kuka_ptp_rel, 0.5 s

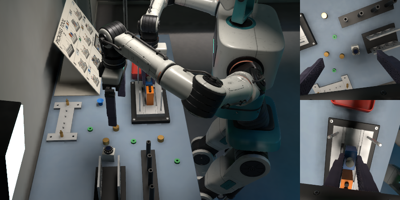R joints 96 16 -88 103 96 -92 -14, 385 -9 90, 0 0 -100, -98 -20 0, 27. L joints 137 54 -120 96 117 -97 36, 441 319 230, 0 0 -100, 0 100 0, 128. Torso joints 328. Base. Camera 236 1133 981, 9 -75 -65, -99 -14 2

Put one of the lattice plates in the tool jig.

R: PTP_REL {A1 0.80, A2 -0.12, A3 0.77, A4 -0.27, A5 0.94, A6 -0.82, A7 -0.03}
R: GRIP(42.3)
L: PTP_REL {A1 -0.54, A2 0.91, A3 0.23, A4 -0.18, A5 -0.83, A6 -0.21, A7 -3.79}
L: GRIP(88.0)
